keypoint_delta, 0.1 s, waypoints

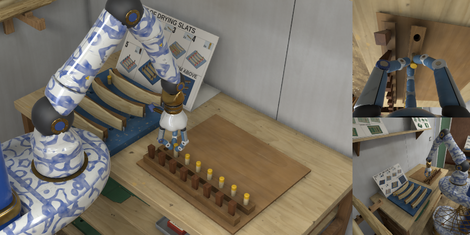R 11 1159 1383, 3 100 1, 93 -3 38, 11, tips 0 -11 144, 14 5 145, -14 6 145. Base. Camera 1240, 1 60 80, 100 -2 0

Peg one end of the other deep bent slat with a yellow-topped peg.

R499458502509500504487501496t500500499i494499497m506499498 B500500499
